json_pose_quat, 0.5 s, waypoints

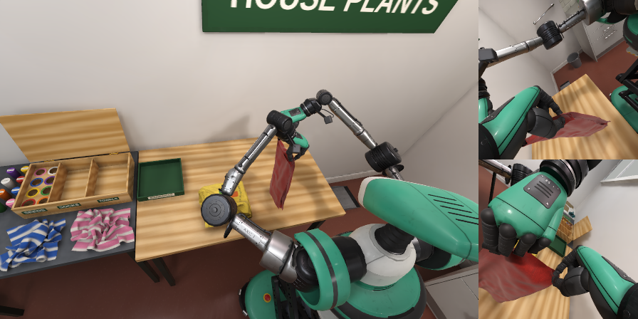R 548 96 345, 1 14 -99, 5 99 14, 0, tips 15 41 123, 18 52 124, 7 45 63, -10 43 56, -22 42 51. L 426 96 344, 1 0 -100, -5 100 0, 0, tips 16 -40 123, 16 -55 123, 7 -45 63, -10 -43 56, -22 -42 51. Base. Camera -32 499 971, 60 -24 -76, -26 -96 10
{"right": {"position": [0.548, 0.096, 0.345], "rotation": [0.004, 0.024, 0.997, 0.071], "gripper": 0.000, "thumb": [0.015, 0.041, 0.123], "index": [0.018, 0.052, 0.124], "middle": [0.007, 0.045, 0.063], "ring": [-0.010, 0.043, 0.056], "little": [-0.022, 0.042, 0.051]}, "left": {"position": [0.426, 0.096, 0.344], "rotation": [0.003, -0.025, 1.000, 0.001], "gripper": 0.000, "thumb": [0.016, -0.040, 0.123], "index": [0.016, -0.055, 0.123], "middle": [0.007, -0.045, 0.063], "ring": [-0.010, -0.043, 0.056], "little": [-0.022, -0.042, 0.051]}, "base": [0.000, 0.000, 0.000]}

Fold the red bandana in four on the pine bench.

{"right": {"position": [0.551, 0.106, 0.359], "rotation": [0.006, 0.025, 0.997, 0.077], "thumb": [0.017, 0.050, 0.120], "index": [0.019, 0.044, 0.121], "middle": [0.006, 0.045, 0.063], "ring": [-0.010, 0.043, 0.055], "little": [-0.021, 0.040, 0.053]}, "left": {"position": [0.429, 0.108, 0.344], "rotation": [0.006, -0.024, 1.000, 0.005], "thumb": [0.017, -0.048, 0.120], "index": [0.018, -0.047, 0.120], "little": [-0.021, -0.041, 0.052]}}
